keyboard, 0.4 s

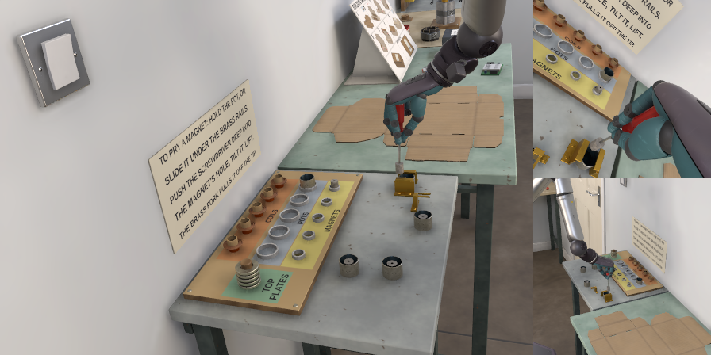R 208 444 995, -13 99 5, -92 -14 35, 0, tips 17 45 123, 25 51 126, 6 47 123, -10 43 56, -22 42 51. Base. Camera 554, -7 44 89, 99 15 0

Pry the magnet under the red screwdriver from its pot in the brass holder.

> d8 s12
